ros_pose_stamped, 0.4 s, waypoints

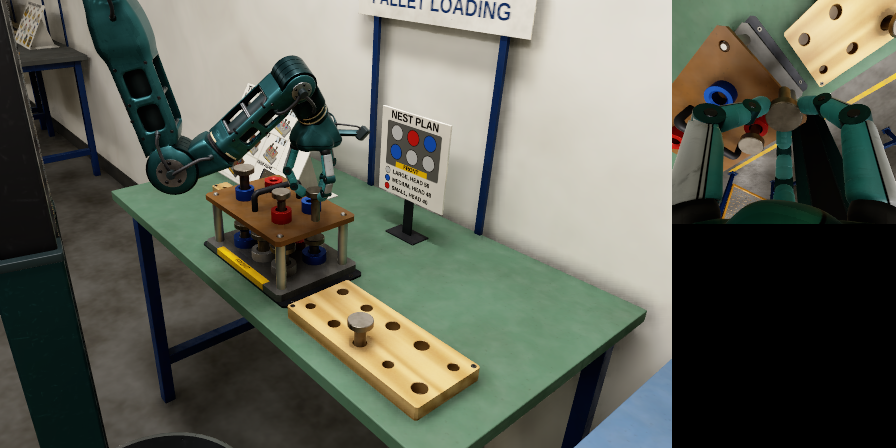R 405 -68 1057, -1 -1 -100, -84 -54 1, 33, tips 0 -25 151, 22 13 151, -22 12 151. Base. Camera -49 -1029 1511, 41 79 -45, 89 -46 1
pose: {position: {x: 0.4051, y: -0.0680, z: 1.0575}, orientation: {x: 0.877, y: -0.481, z: -0.001, w: 0.005}}
gripper: {position: 0.0332}
thumb: {thumb_x: 0.0000, thumb_y: -0.0248, thumb_z: 0.1513}
index: {index_x: 0.0217, index_y: 0.0125, index_z: 0.1513}
middle: {middle_x: -0.0215, middle_y: 0.0124, middle_z: 0.1511}
base: {forward: 0.0000, left: 0.0000, turn_left: 0.000}

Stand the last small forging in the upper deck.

pose: {position: {x: 0.4083, y: 0.0707, z: 1.0969}, orientation: {x: 0.906, y: -0.424, z: -0.004, w: -0.001}}
gripper: {position: 0.0187}
thumb: {thumb_x: 0.0000, thumb_y: -0.0040, thumb_z: 0.1414}
index: {index_x: -0.0033, index_y: -0.0045, index_z: 0.1363}
middle: {middle_x: 0.0033, middle_y: -0.0025, middle_z: 0.1362}
